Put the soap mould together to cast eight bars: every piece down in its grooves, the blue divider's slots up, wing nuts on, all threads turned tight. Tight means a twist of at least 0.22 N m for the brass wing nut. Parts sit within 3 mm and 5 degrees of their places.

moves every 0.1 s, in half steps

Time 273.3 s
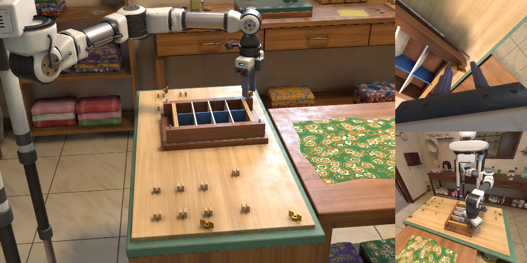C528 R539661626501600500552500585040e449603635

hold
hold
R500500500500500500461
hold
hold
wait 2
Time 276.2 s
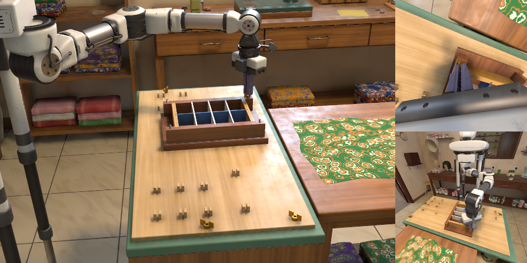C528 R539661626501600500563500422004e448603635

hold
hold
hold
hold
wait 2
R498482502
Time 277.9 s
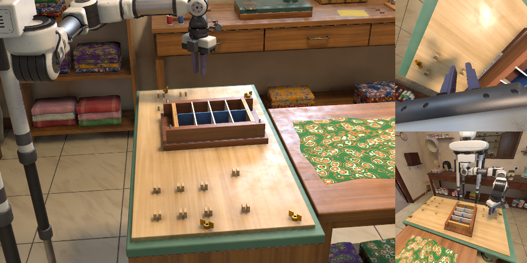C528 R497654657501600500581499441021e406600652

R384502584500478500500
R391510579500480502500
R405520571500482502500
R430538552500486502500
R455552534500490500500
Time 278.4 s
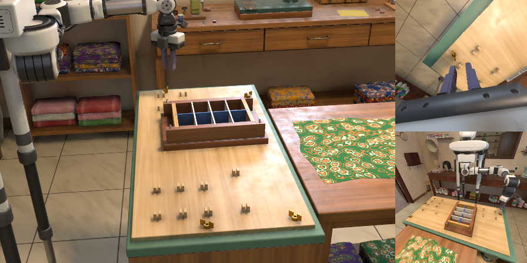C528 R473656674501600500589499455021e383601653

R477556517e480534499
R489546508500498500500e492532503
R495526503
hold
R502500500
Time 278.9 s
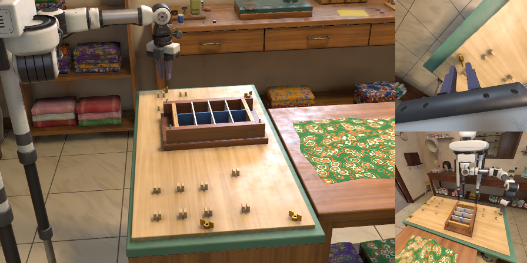C528 R468667678501600500591499458021e381607653

hold
hold
hold
R500514500
R500528500
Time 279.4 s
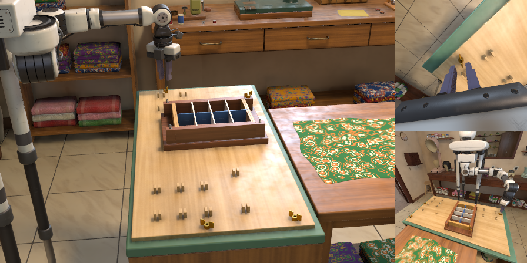C528 R468667678501600500591499458021e381607653

R500540498
R500540498
R498536500
R500528500
R500516500
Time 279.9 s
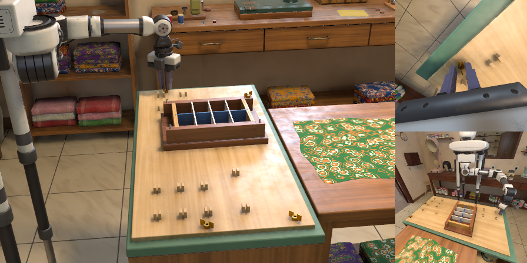C528 R468677678501600500591499458021e381612653

hold
hold
R500500500500500500480
hold
hold
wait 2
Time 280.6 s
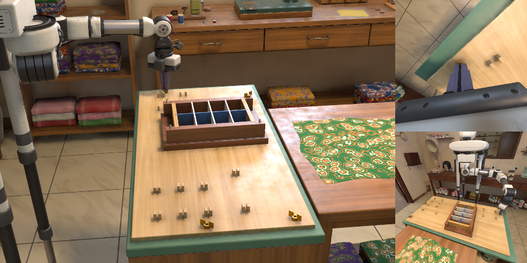C528 R468677678501600500591499458004e381612653

hold
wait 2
R500480500
R500456500
R500420498500502500500
R502400488500504500500
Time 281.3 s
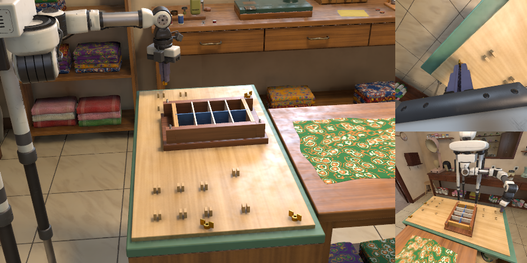C528 R468666677501600500590499457004e381608653

R504402448500510502500
R508424404500518502500
R513458371500526500500
R513484356498530500500e502498500
R514500350498530500500
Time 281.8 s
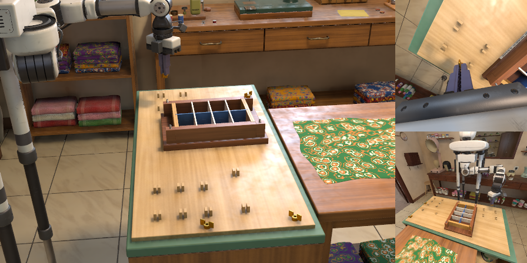C528 R471653650500600500581500441004e380599652

R514502350498530500500
R514504363500526500500
R512508380500522500500
R509516414498516500500
R504520448498512500500
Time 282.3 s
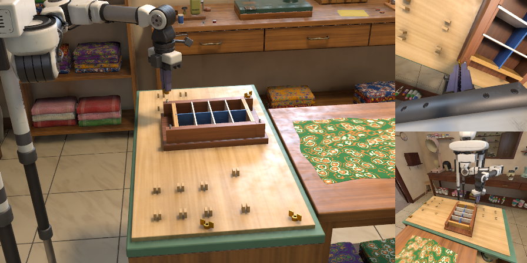C528 R473655621501600501568500427004e388599653

R502516476
hold
hold
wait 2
R502504500
R502508500
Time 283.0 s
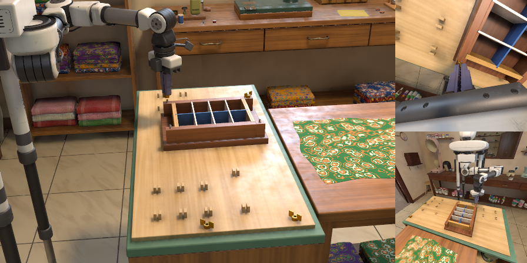C528 R474657619501600500567500425004e389600653

R500510500
R500510502
R500508500
R500508500
R500508500
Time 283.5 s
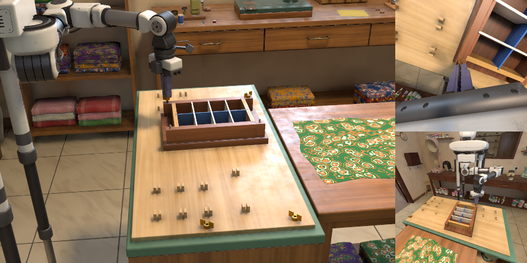C528 R474659619501600500567500425004e389601653

R500500500
hold
hold
hold
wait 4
R500502500
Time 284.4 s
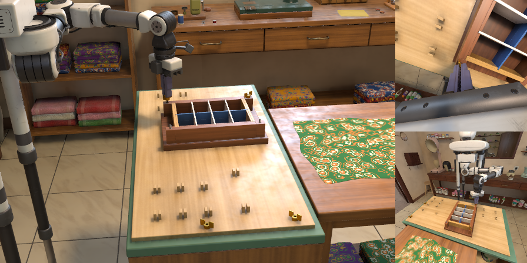C528 R474659619501600500567500425004e389601653

R500504500
R500506500
R500508500
R500508500
R500506500
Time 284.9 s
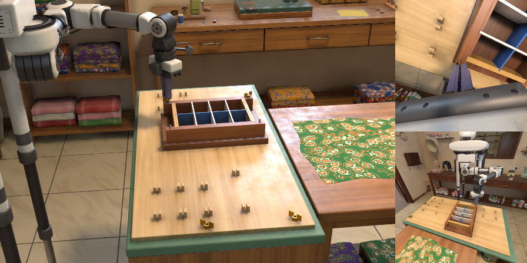C528 R474660619501600500567500425004e389601653

R500500500
hold
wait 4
R502502500500546500500
R502502500500594500500
R502502500500620500500
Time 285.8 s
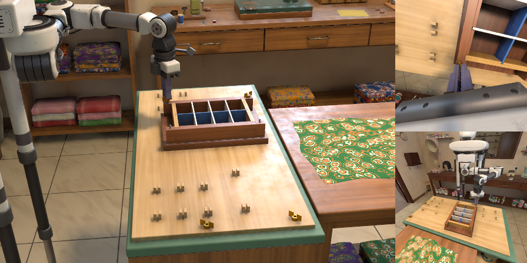C528 R474660619501600500542500409004e389602653

R500502500500620500500
R500502500500620500500e500512500
R500502500500620502500
R502502500500622502500
R502502500500622500500
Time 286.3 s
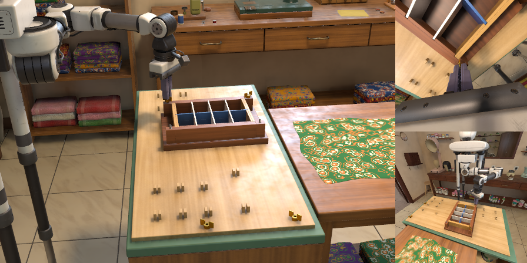C528 R474660619500600500451500413004e389604653

R502502500500620500500
R502502500500612500500
R500502500500574500500
hold
hold
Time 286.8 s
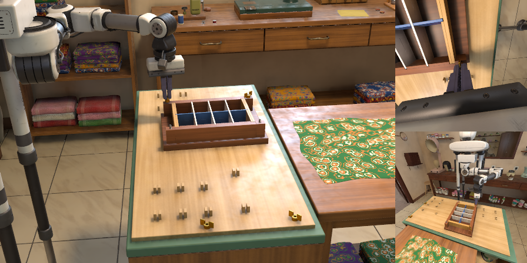C528 R474660619500600500402500480004e390605653

R502502500500500500500
hold
hold
R500500500
hold
hold
hold
R500500500500500500536
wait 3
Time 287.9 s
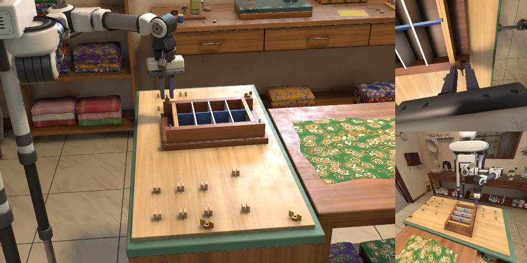C528 R474660619500600500402500480025e390605653

hold
hold
R499500494500496500500
R495500481500484500500
R492500471500472500500
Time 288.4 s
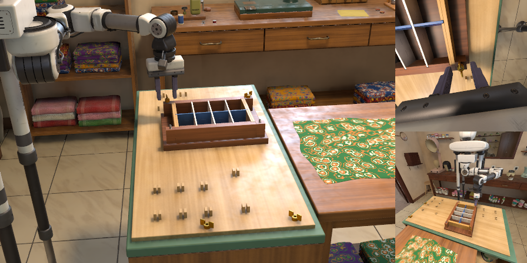C528 R473660619500600500403500478040e390604653

R494500471500468500500
R492500475500468500500
R481500475500468500500
R475500478500468500500
R478500487498468500500
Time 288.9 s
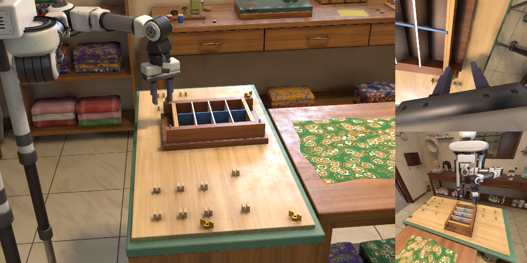C528 R470660612500600500412501452040e389603653

R480500501498466500500
R475500521500466500500
R473500530500468502500
R482500528500468502500
R499500520500468500500
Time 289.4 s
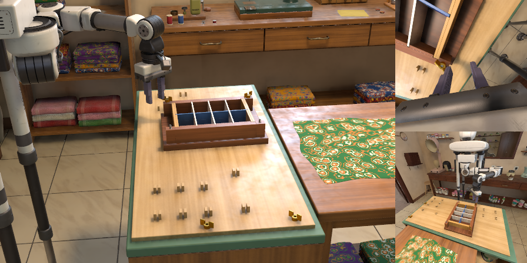C528 R464660615500600499432500427040e382603653

R517500523502468500500
R525500524502466500500
R526500518500466500500
R530502502500468500500
R544500486500468500500
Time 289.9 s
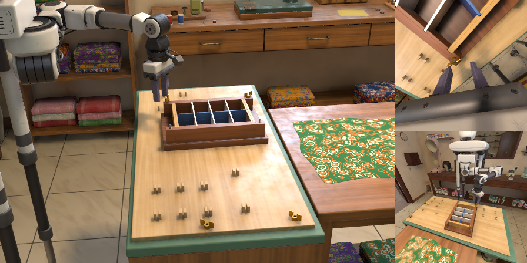C528 R469660619500600499455500411039e385602653

R554500478500468500500e562502503
R544500478500468500500
R522500477500468500500
R506500471500468498500
R501500468500468498500
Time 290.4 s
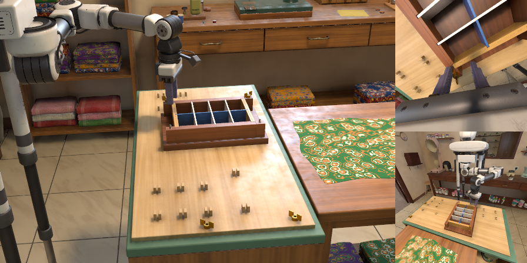C528 R478660613500600500483500402040e396601653

R498500473500468500500
R488500482500468500500
R467500491500468500500
R456500498500468500500
R465500501500468502500
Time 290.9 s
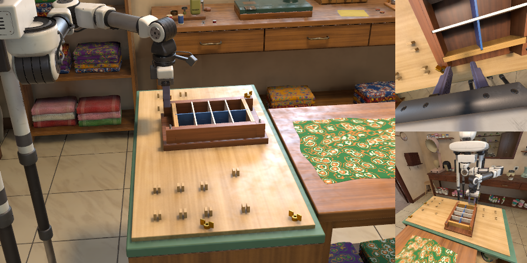C528 R473661609501600500511500401040e393600653

R484500512500468500500
R494502525500468500500
R497500534500468500500
R502500531500466502500
R516500527500466502500e508506501
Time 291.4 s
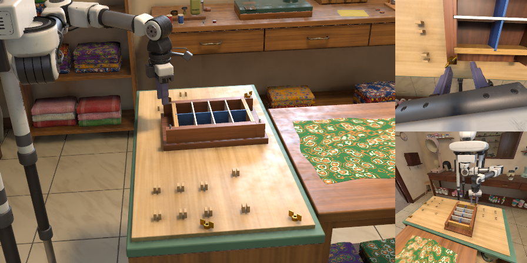C528 R471660615500600500538500408040e388599653

R538502528500468500500e526506502
R546502529500474500500
R534502519500484498500
R511500506
hold
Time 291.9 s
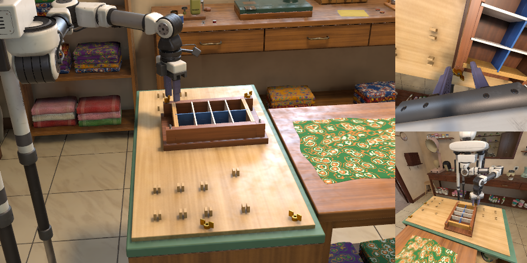C528 R478661619500600499555499417040e393600653

hold
R508502501500488500500
R518502501500476500500
R525502492500468500500
R529500482500468500500
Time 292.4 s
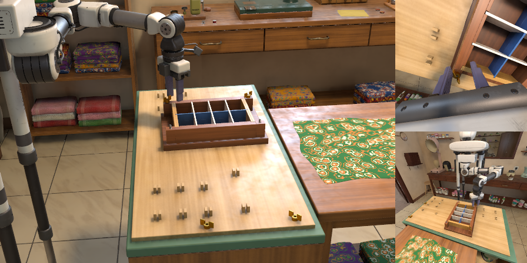C528 R481661619500600500566499425040e396599653

R523500479500468500500
R513500480500468500500
R492500473500466500500
R477500464500466500500
R476500472500468500500
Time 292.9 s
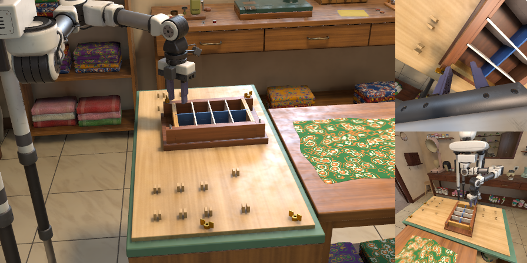C528 R482661613500600500585500447040e400598653

R479500489500468500500
R477500507500468500500
R471500516500468500500
R475500521500468502500
R486500524500466502500
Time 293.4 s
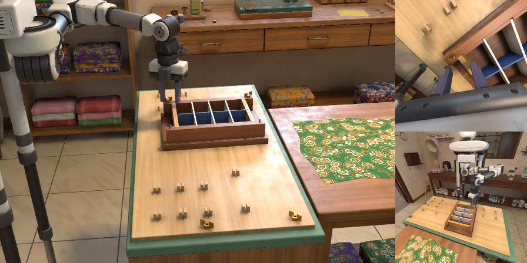C528 R476661614501600500596499472040e394596653

R500500540500466500500e480504501
R506500555500468500500e482510501
R509500552500468500500e488502500
R513502534500468500500e500498500
R524502518500468500500
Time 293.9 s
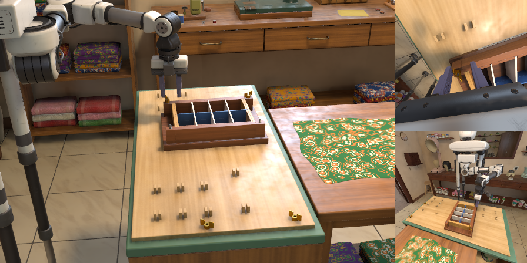C528 R477661624500600499600500501040e391597653

R532500513500468500500
R529500506502468500500
R521500497502468500500
R516500476500468500500
R516500460500468500500
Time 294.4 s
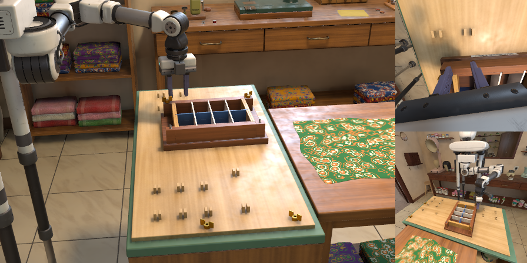C528 R483661624500600500596500529040e397596653

R510500463500468500500
R497500477500468500500
R480500487500468498500
R470500487500468500500
R469500493500468500500
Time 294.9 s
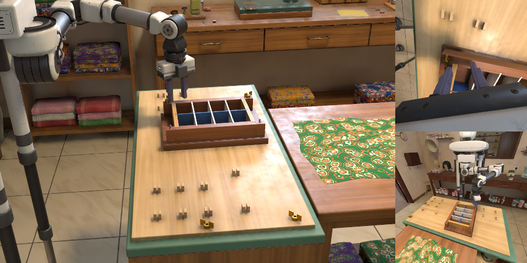C528 R481661618501600500584499555039e397594652

R473500502500470500500
R478500515500480500500
R477500519
R478500511e478508501
R482500499e482504501
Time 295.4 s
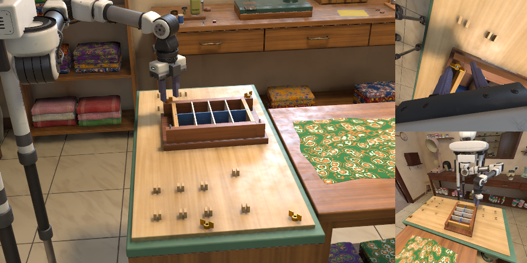C528 R475661620500600500575500567040e390593652

R491500493e492502501
hold
hold
R500500500500500500461
hold
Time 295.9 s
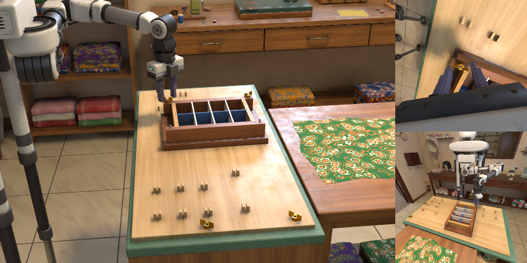C528 R474661619500600500575500566040e390594652

hold
hold
R498500500
hold
hold
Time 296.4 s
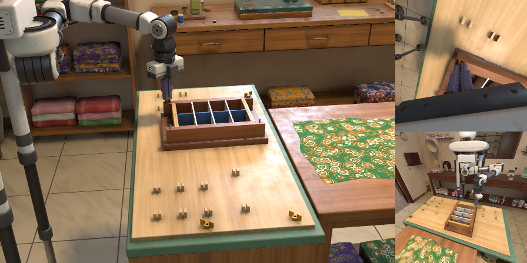C528 R474661619501600500575500566004e390594652

hold
R500500502500544500500
R500500502500586500500
R500500502500610500500
R500498502500612500500
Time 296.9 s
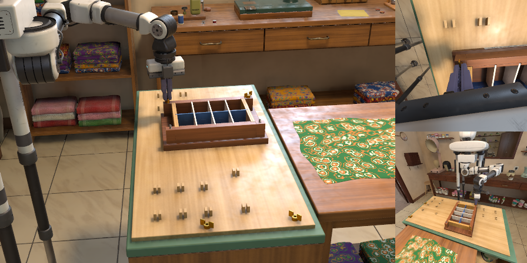C528 R474661619500600500599500515004e389595653

R500498502500614500500e500518502
R502498502500614500500
R502498502500614500500
R502498502498610500500
R502498500498592500500
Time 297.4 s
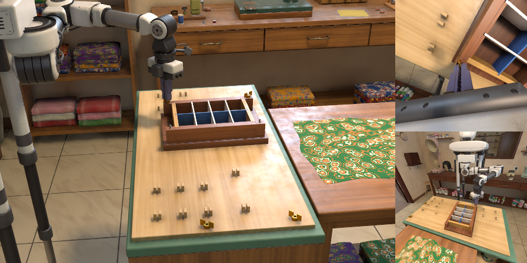C528 R473661619500600500575500434004e389599653

R502498500500572500500
R502498500500556498500
R502498500500544498500
R502498500500528498500
hold
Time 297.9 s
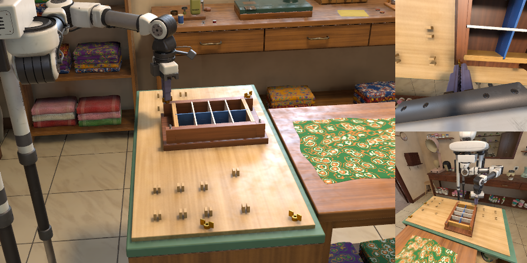C528 R473661619500600500538500407004e389600653

hold
hold
R502498500500502500517
hold
hold
hold
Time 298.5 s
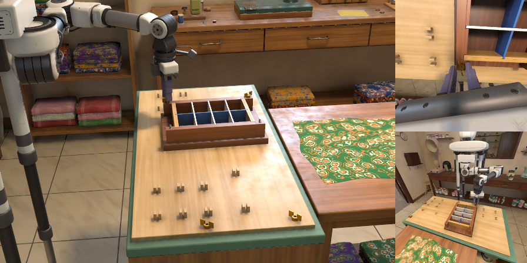C528 R474661619500600500537500407021e390599653

hold
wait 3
R500484498
R504468488500502500500
R510462457500508500500e526486500
R516470419500514500500e555488498
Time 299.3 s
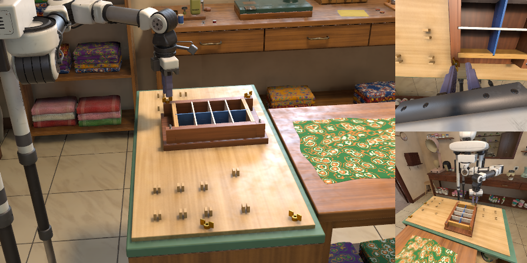C528 R475655614500600500534500406021e392597653

R523484386500520500500
R528494369500524500500
R529498361500524500500
R529500361500524500500
R529500361500524500500
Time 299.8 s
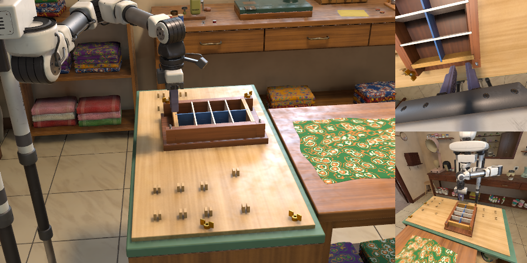C528 R481654584500600500516500401021e418594649

R529502361498524500500e633498445
R528500363498524500500e631500432
R528500363500524500500e627500424
R528500363500526500500
R529500361498526500500
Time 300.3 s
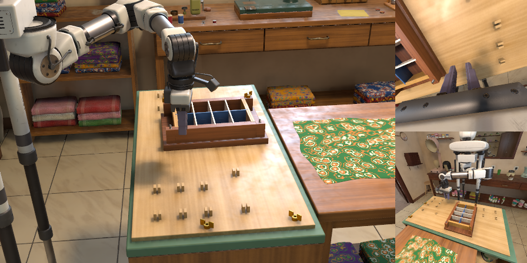C528 R488654549500600501494501400021e451593631

R529500361498524500500
R529500361500524498500
R529500361500524498500
R529500361498524500500
R529502361498524500500
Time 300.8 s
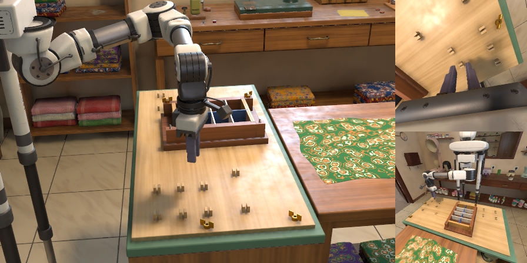C528 R496654510499600500471500404021e474592601

R530504363498524500500
R527510373500524498500
R524522390500520500500e526528391
R518540420498514500500e515532423
R514554449498508500500e509534451
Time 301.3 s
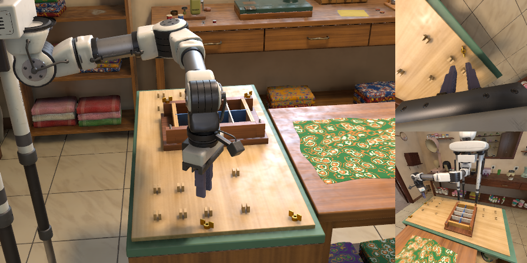C528 R501660482499600500456500410021e483597572

R508554475498504498500e505530477
R503544490
R502526498
R500510500500502500500
R500500500
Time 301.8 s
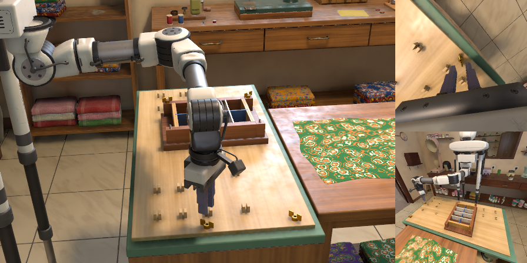C528 R502667480500600500454500411021e483602568

R500500500500500500500
hold
hold
R500512500
R502526502
R502536502
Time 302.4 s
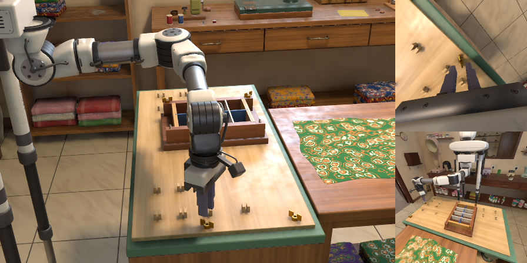C528 R502670480500600500454500411021e483603568

R502538502
R500536500
R500528500
R500516500
hold
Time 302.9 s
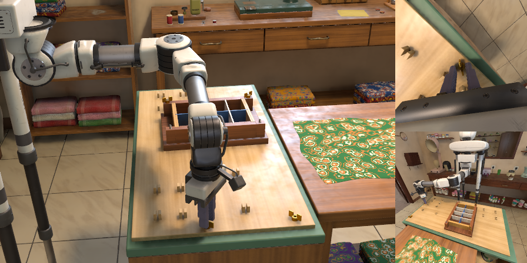C528 R502677480500600500454500411021e484607568

hold
R500500500500500500480
hold
hold
hold
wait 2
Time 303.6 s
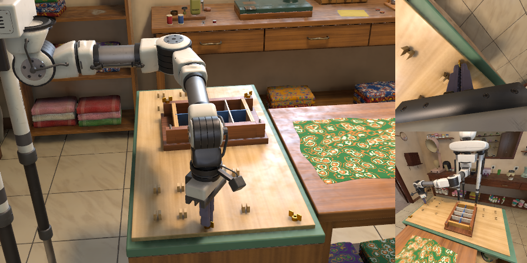C528 R502678480500600500454500411004e484607568

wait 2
R500482500
R500460500
R500428500
R497406508
R490402541
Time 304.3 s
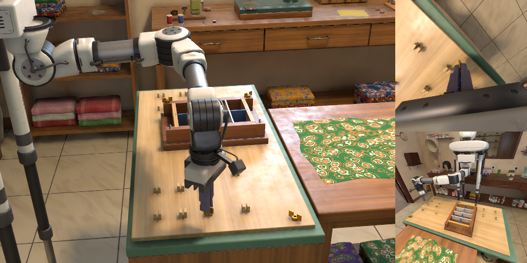C528 R502668480500600500454500411004e483600569

R480416580
R471450615
R464480632
R463498638
R463500638e444504633
